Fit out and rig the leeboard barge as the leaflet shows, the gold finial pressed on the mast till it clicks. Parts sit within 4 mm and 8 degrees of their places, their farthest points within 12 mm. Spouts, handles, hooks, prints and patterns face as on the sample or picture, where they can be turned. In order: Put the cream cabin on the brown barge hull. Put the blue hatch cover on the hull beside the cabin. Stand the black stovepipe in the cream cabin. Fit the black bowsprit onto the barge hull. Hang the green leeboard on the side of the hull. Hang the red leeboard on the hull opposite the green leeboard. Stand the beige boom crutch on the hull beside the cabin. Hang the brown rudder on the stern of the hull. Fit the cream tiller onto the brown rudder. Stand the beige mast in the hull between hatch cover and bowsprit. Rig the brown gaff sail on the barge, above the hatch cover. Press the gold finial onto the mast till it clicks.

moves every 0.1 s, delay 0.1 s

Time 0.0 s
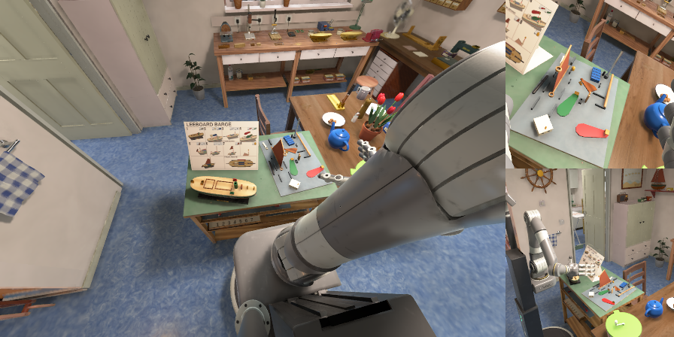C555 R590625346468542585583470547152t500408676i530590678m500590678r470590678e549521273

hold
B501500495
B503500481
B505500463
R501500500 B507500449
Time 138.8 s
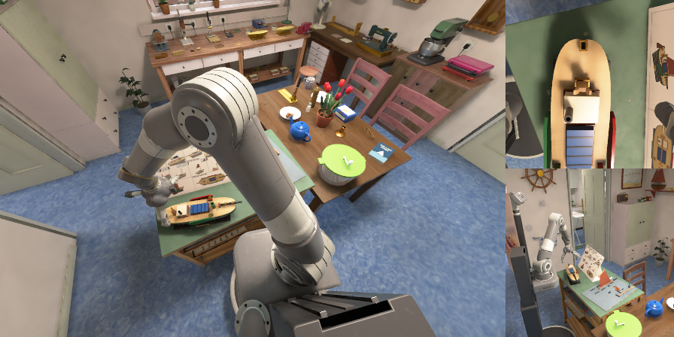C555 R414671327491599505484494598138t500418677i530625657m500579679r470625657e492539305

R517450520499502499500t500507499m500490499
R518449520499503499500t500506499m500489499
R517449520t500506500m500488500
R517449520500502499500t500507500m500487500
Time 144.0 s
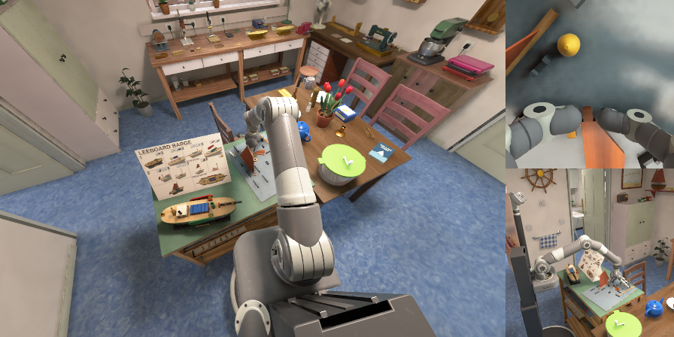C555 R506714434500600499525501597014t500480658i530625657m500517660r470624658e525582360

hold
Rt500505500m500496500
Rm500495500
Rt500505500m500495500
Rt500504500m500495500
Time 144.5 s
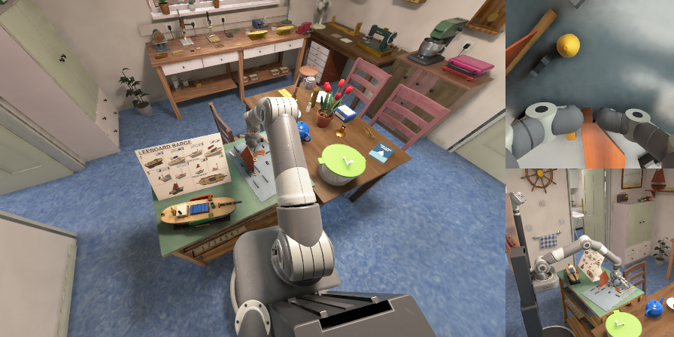C555 R506714434500600500525500597009t500483658i530625657m500515660r470624658e525583360

Rt500504500m500495500
Rt500499500m500499500
Rt500500498i500498502m500497497r500499500
Rt500502497i500493506m500495496r500497503
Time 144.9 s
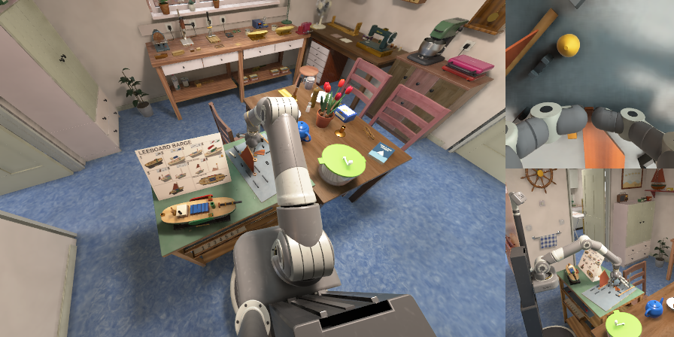C555 R506714434500600500525500597004t500485659i530625657m500512661r470624658e525583360

Rr500495505
Rt500503499i500492506m500496499r500496504
Ri500492506r500494504
Rt500504498i500492506m500494498r500493505
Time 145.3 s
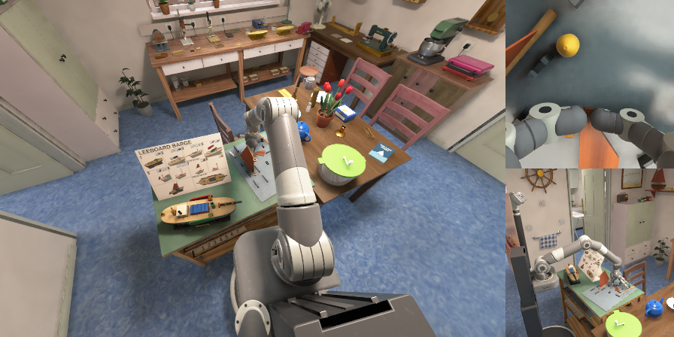C555 R506714434500600500525500597003t500485658i530618662m500511660r470619662e525583360

Ri500492506m500494497r500492506
Rt500505498i500492505r500492505
Ri500492505r500492505
Ri500492505r500492505
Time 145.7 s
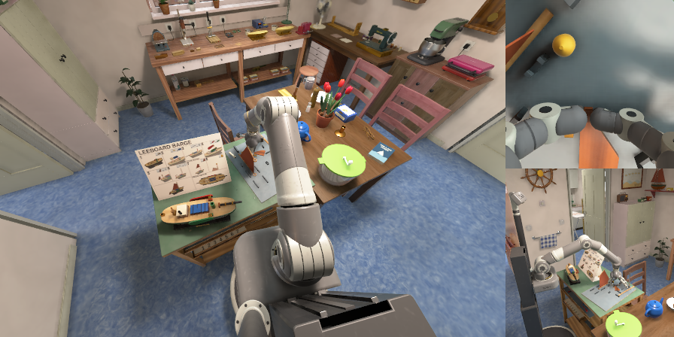C555 R506713435500600501525499597002t500485658i530613666m500511660r470613666e525582360

Ri500492505r500492505
hold
R500501498i500492505r500492505
R500494498
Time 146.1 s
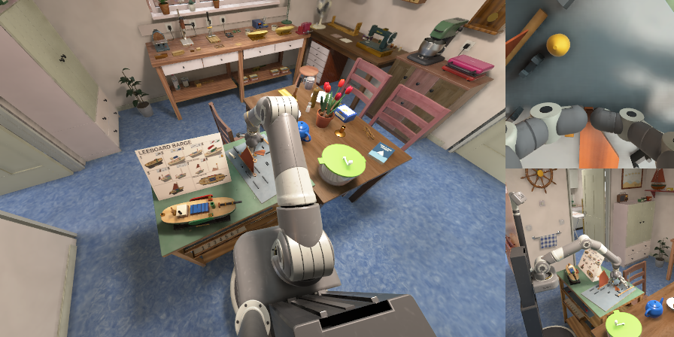C555 R506713435500600502525498597002t500485658i530610668m500511660r470610668e525582360

R500487498i500492505r500492505
R500482499i500492505r500492505
R500481500i500493504r500493504
R500488500
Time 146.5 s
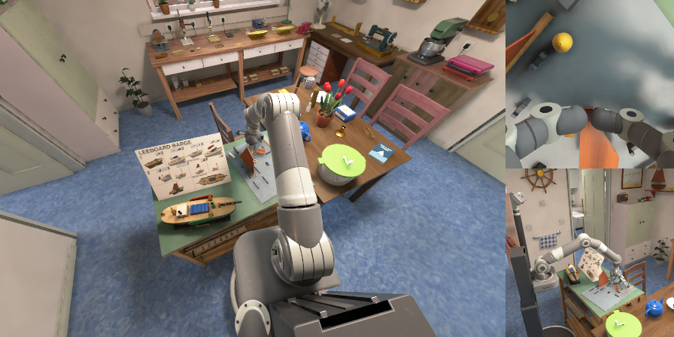C555 R506707434500600500525500597002t500485658i530601674m500511660r470601674e526578358

hold
hold
hold
R500489500
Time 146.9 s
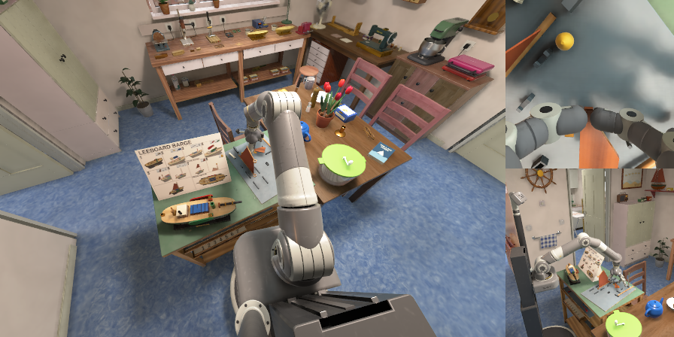C555 R506705434500600500525500597002t500485658i530597676m500511660r470598675e526577358

R500476500
R501460500501503501500
R503452498501507502500
R507454497502515504500
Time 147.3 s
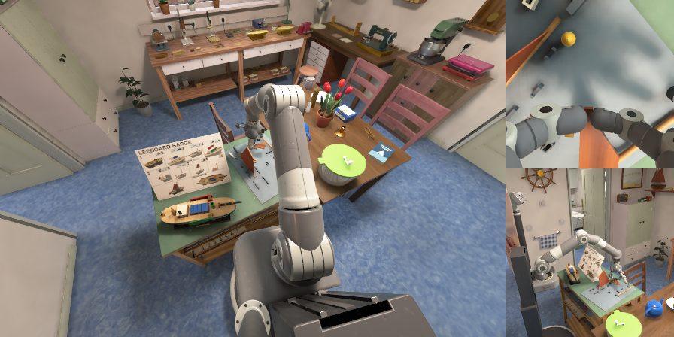C555 R506692434499600501528499596002t500485658i530597676m500511660r470598676e526571354

R510465495504524507500
R511481494506528509500
R511494493508529511500
R511500493511527513500
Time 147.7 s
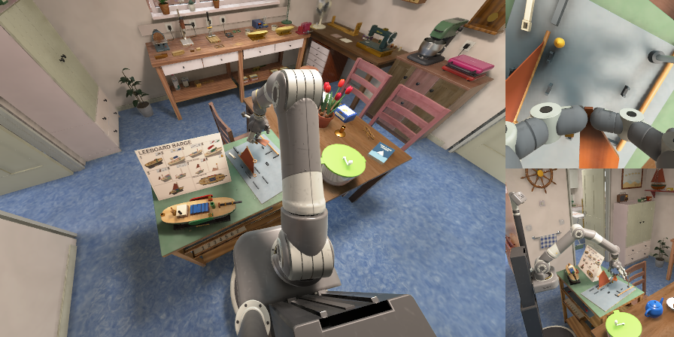C555 R510680432490599511561498579002t500485658i530597676m500511660r470598676e531557346

R512500493514524513500
R511500493516518512500
R508501494515513510500
R507502495514511509500
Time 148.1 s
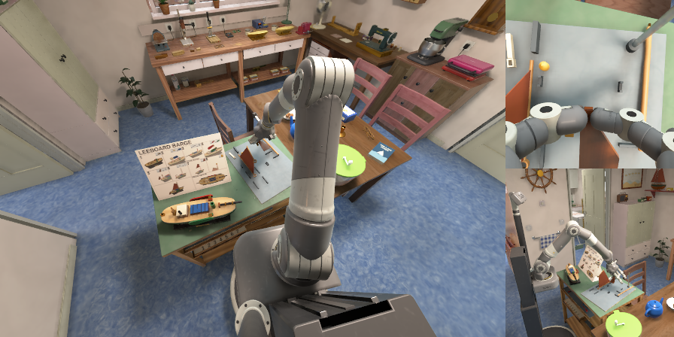C555 R514680430479591537584497554002t500485658i530597676m500511660r470598676e540547337

R506503496514509508500
R506502496514507507500
R506502496514506507500e551515499
R505502497515505508500e547520501
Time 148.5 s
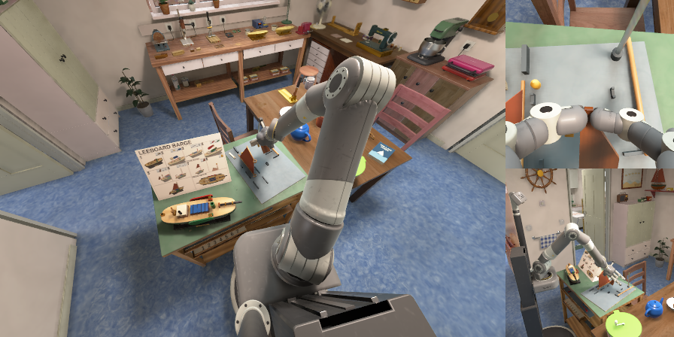C555 R517680428476578557591497542002t500485658i530597676m500511660r470598676e558548334

R504504497516505508500e553531504
R505506497518505508500
R506507497520505509500
R505508497521504509500
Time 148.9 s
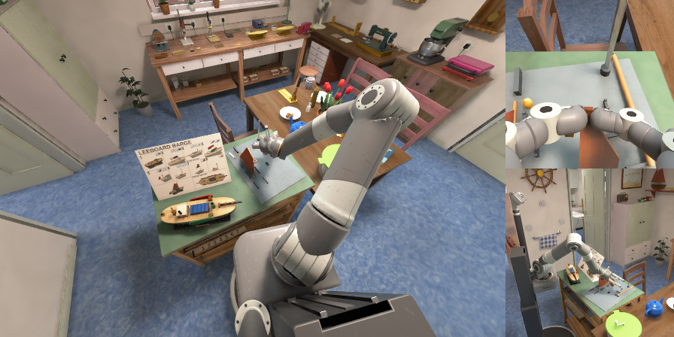C555 R519682427474559577594498534002t500485658i530597676m500511660r470598676e580560335

R505509497521503508500e538561510
R504511497522503507500e523559514
R503515496523503507500e513564518
R504519497525502508500e506571520
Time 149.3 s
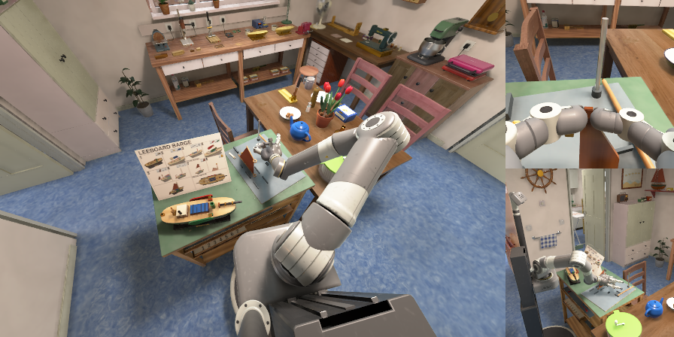C555 R522684426474528592596499528002t500485658i530597676m500511660r470598676e596584340

R503522496522501507500e504568515
R501524496513501504500e504558506
R500519498506501501500e502536502
R500509499502500500500e501515500
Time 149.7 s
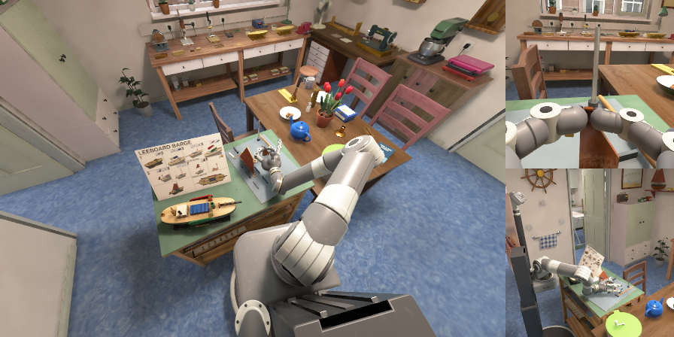C555 R523692425475502597597501525002t500485658i530597676m500511660r470598676e599611345

hold
hold
hold
R500502500
R500503500
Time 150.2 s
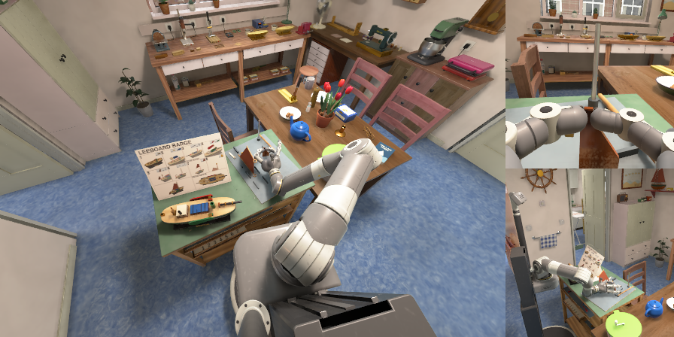C555 R523693425474501597597500526002t500485658i530597676m500511660r470598676e599614345

R501504500
R500505500
R500504500
R500502500
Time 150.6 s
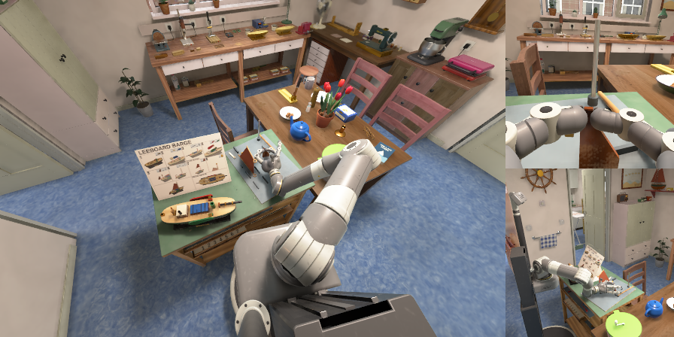C555 R523695425474501597597500526002t500485658i530597676m500511660r470598676e599616345

hold
hold
Rt500503498m500497499
Rt500501500m500499500
Rt500498500m500502500
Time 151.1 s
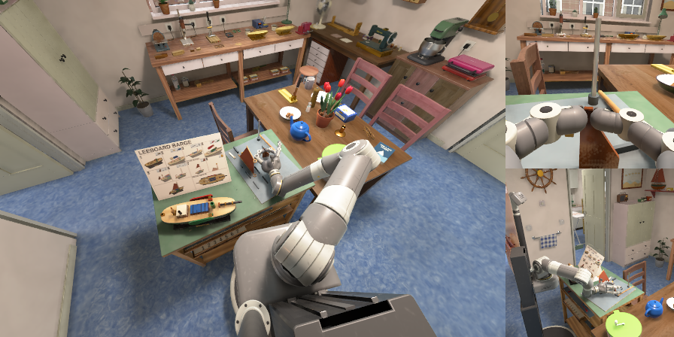C555 R523695425474501597597500526002t500485658i530597676m500511660r470598676e599616345

Rt500497500m500503500
Rt500495500m500505500
Rt500494500i500512493m500507500r500512493
Rt500496500i500517490r500516490
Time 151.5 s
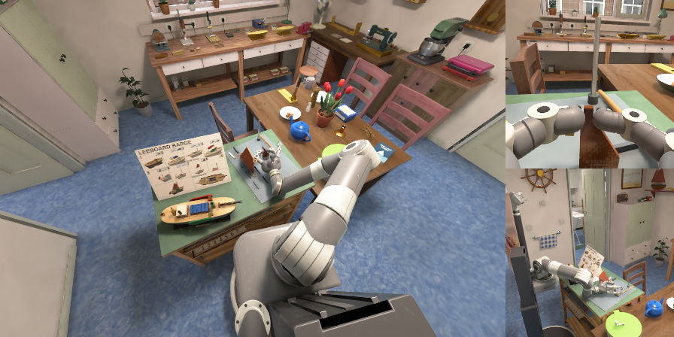C555 R523696425474501597597500526009t500482658i530597676m500514660r470598675e599616345

Ri500516490r500516490
Ri500515489r500516489
Ri500512490r500513490
Ri500510492
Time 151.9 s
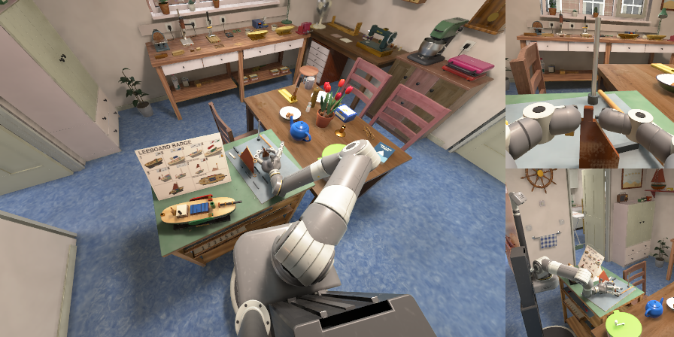C555 R523696425474501597597500526016t500479658i530616664m500519660r470618663e599616345

Rr500504496
Rr500504496
hold
hold
R500490500
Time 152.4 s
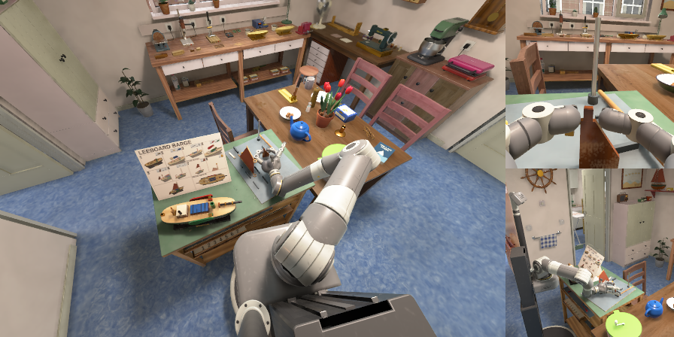C555 R523696425474501597597500526016t500479658i530624657m500519660r470621661e599616345

R500479500499500500500t500498500m500502500
R500472500493502498500
R501470501485505496500
R500474501479506495500e492435489
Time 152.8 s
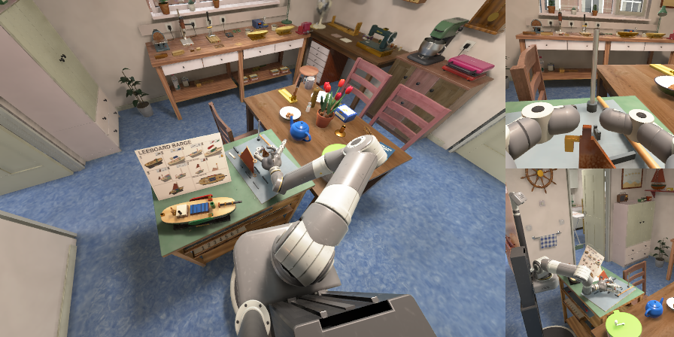C555 R523688425476505597597500524019t500478658i530624657m500520660r470621661e600607344

R499481500476507494500e493440485
R499486499475508494500e481440488
R499488500475509495500e464434491
R498490501477511496500e452438494
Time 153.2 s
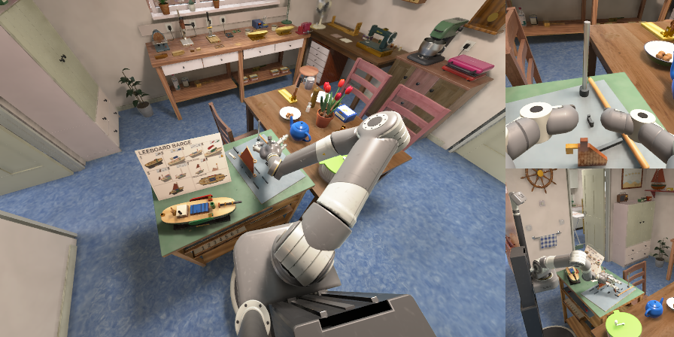C555 R524680425488540591599499514020t500477658i530624657m500521660r470621660e594580339

R499493501480513497500e450450496
R499495502482514498500e453462498
R500496502484515499500
R500497502485517500500
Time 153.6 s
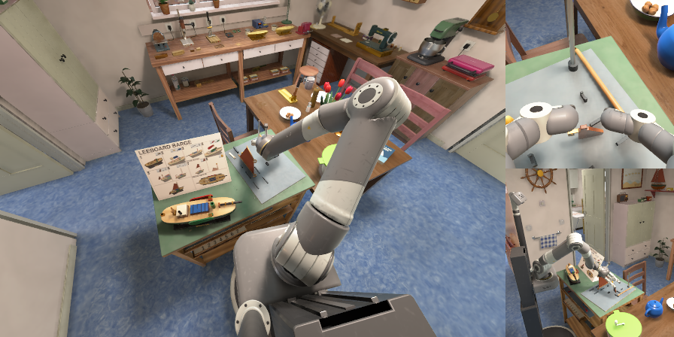C555 R524678425504566575600497497020t500477658i530624657m500521660r470621660e575558337

R500499502486519501500
R499500503488522502500
R500503503489526502500e476508515
R501506503490530503500
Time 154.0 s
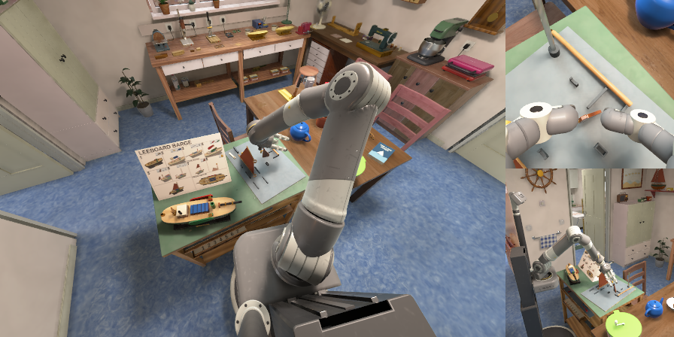C555 R523677425521580557595497469020t500477658i530624657m500521660r470621660e560552338

R500511502492531503500
R501514502494532503500
R501516501495532503500
R501516502496531503500e484525520
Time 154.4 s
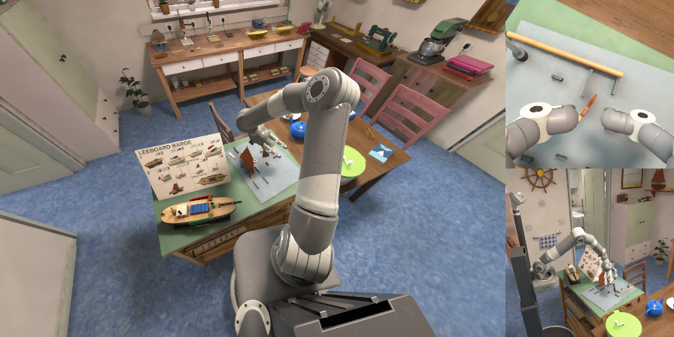C555 R524681425537587533572496430020t500477658i530624657m500521660r470621660e551559346

R501516502496530503500e486526519
R502514501497526502500e488523515
R500510501498519501500
R500506500499512501500
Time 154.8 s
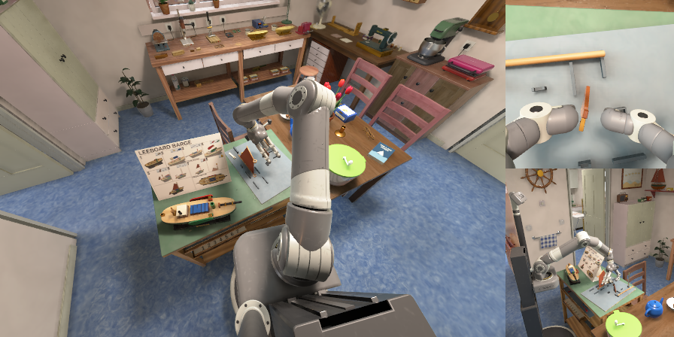C555 R524688425543590509534493406020t500477658i530624657m500521660r470621660e544570354

hold
R501501500
hold
hold
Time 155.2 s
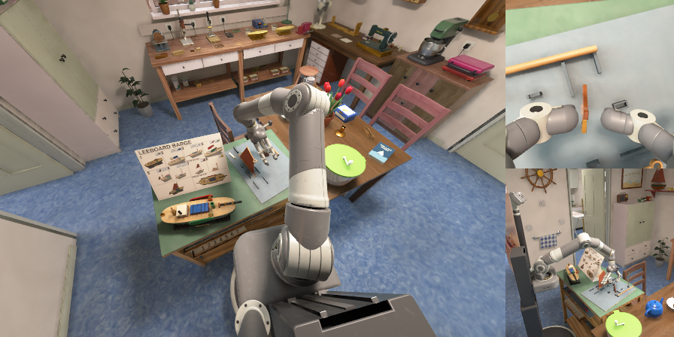C555 R524690425542590504524493403020t500477658i530624657m500521660r470621660e543572356

R501507500
R501514500500501500500
R501518500
R500519500
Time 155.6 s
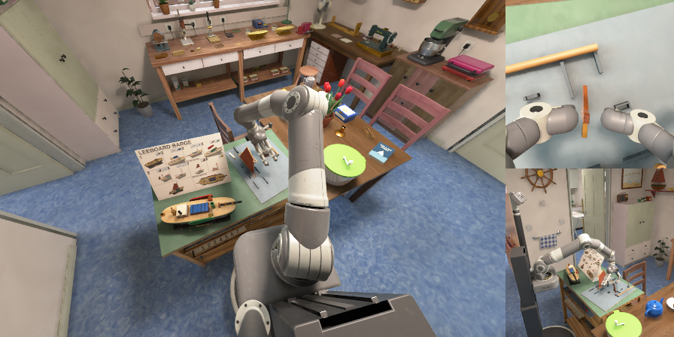C555 R524694426543590503523493403020t500477658i530624657m500521660r470621660e542574357

R500517500
R500514500
R500509500
hold
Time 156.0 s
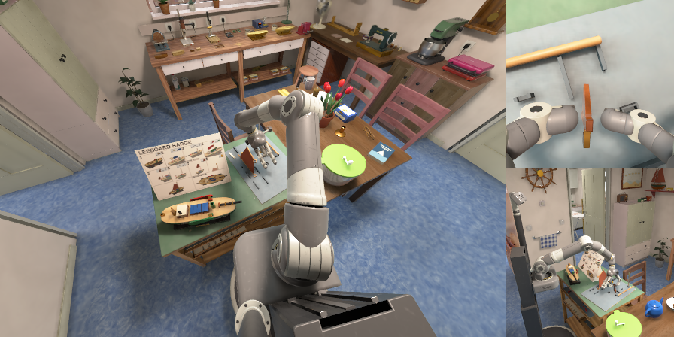C555 R524701425543590503523492403020t500477658i530624657m500521660r470621660e541579359

hold
Rt500505500m500495500r500504496
Rt500506500
Rm500495500
Rt500505500m500495500r500504496
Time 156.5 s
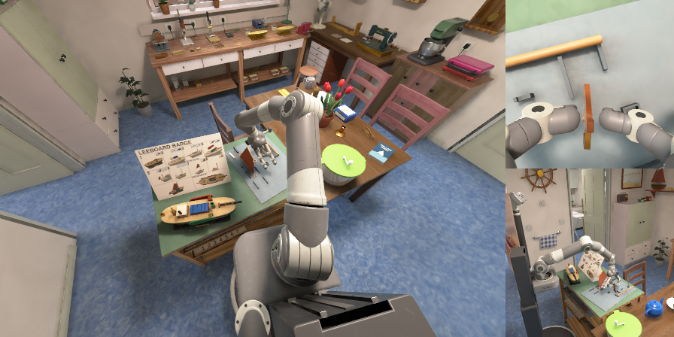C555 R524701426543590503523493403015t500480658i530624657m500518660r470621661e541579359

Rm500495500
Rt500503500m500495500
Rt500504499m500495499
Rt500505499m500494499
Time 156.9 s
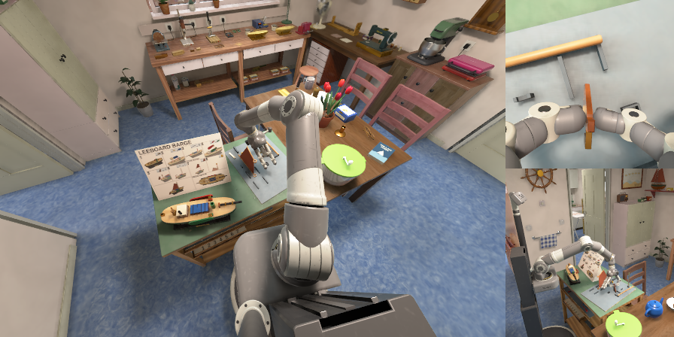C555 R524701426542590503523493403005t500484659i530624657m500512660r470620661e541579359

Rt500501498m500497498
Rt500503497i500496503m500493496r500502498
Rt500505495i500493506m500489493r500498502
Rt500506496i500493506r500494505
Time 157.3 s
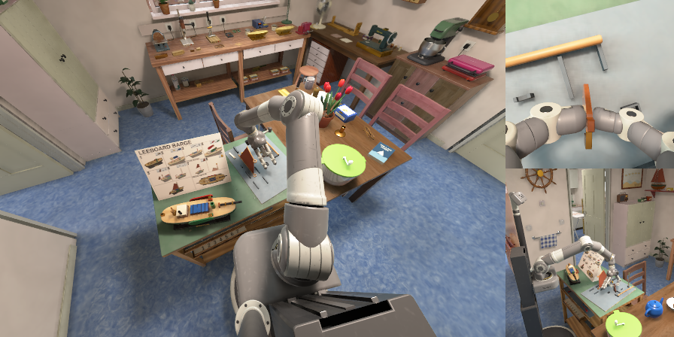C555 R524701426542590503523493403002t500485658i530624658m500510660r470619662e541579359

Rt500507496i500492506m500489494r500493505
Rt500506497i500492506r500493505
Ri500492506r500494504
Ri500492505r500494504
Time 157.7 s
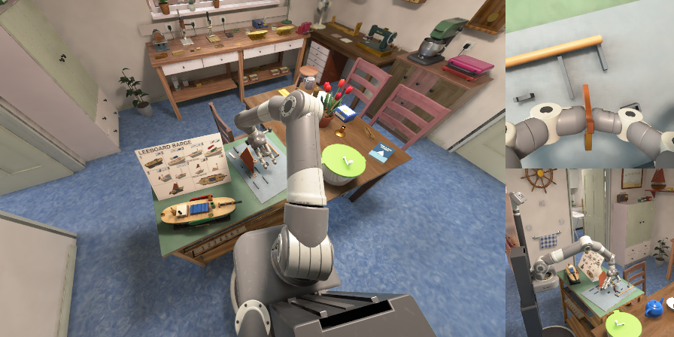C555 R524701426542590503523493403000t500486657i530614665m500509659r470612668e541579359

Ri500492505r500494504
R500498500i500493504r500495503
R500492500i500492504
R500486500
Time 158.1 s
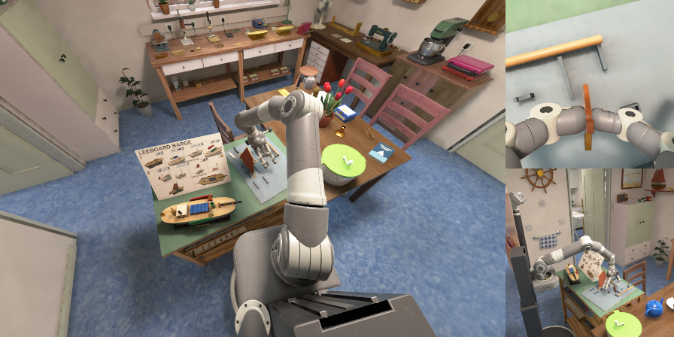C555 R524701426543590503523493403000t500486657i530605671m500509659r470606672e541579359

R500482500i500494503r500497501
R500479499i500494503
R500475500r500497502
R500469500r500495502e504485492
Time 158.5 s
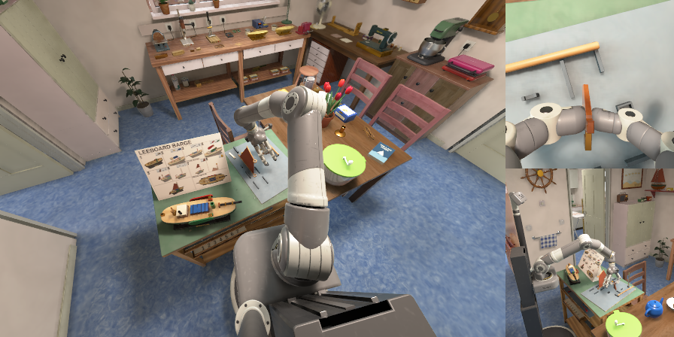C555 R524693425542590504523493403000t500486657i530598675m500509659r470602673e542574357

R500458500e505479488
R500447499r500498501e503473483
R499441499r500497501e501472481
R496441497500498499500e500473480
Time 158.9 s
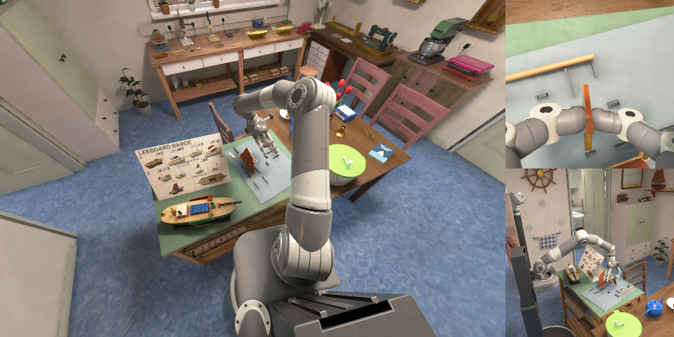C555 R524675425542591504523493403000t500486657i530595676m500509659r470597675e543564351

R488446491500492499500
R478452482499486500500
R467463473499479500500
R460475467500474500500
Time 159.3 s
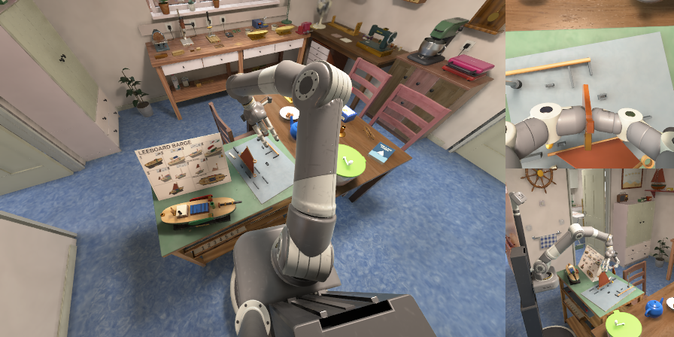C555 R519651421542590509535493407000t500486657i530595676m500509659r470595676e543551340

R456486464500472499500e500477473
R455493463499470500500
R454498463499470500500
R454499463500470500500
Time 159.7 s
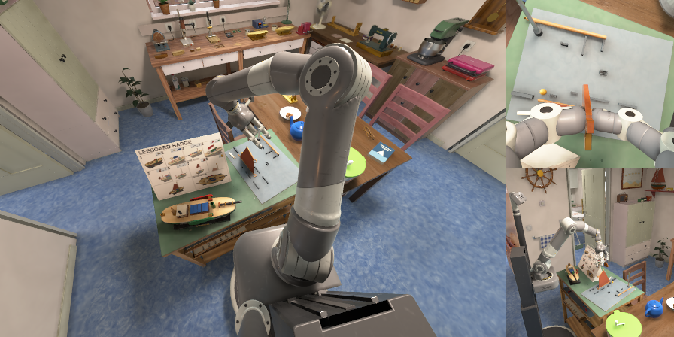C555 R500643406534590526571493430000t500486657i530595676m500509659r470595676e543540328

R454500462500470500500e501490485
R454500462499469501500e503493490
R455500464499469501500e503495492
R455500464499470501500e502498496
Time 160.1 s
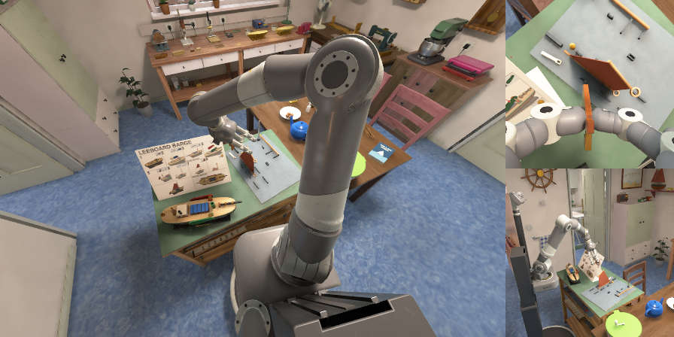C555 R479643390519590539595493470000t500486657i530595676m500509659r470595676e543535321

R454500463499470500500e502501501
R455500464500469500500e502504506
R455500464500469501500e502507511
R455500464499470501500e501511516
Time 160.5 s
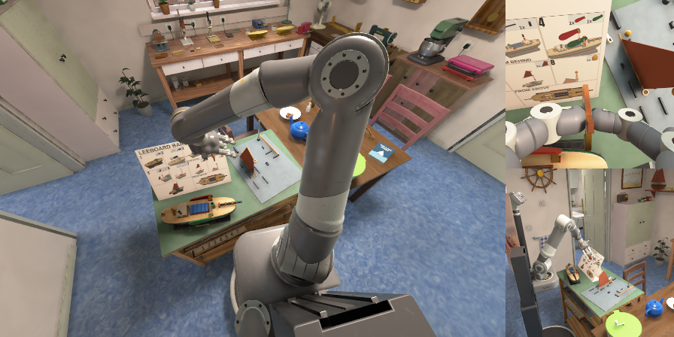C555 R458643373500590544598492517000t500486657i530595676m500509659r470595676e543535321

R454501465499470501500e498514521
R454503466499470501500e494518525
R455507465499470501500e490522529
R455512466499470501500e485526531
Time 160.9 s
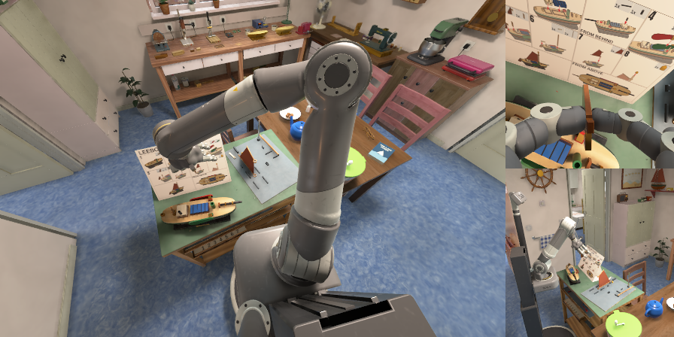C555 R437644358480590538580492560000t500486657i530595676m500509659r470595676e541541329

R457519468500471501500e479531532
R459525469500473501500e475535532
R460530470499474501500e472538531
R462534472499475500500e470541528
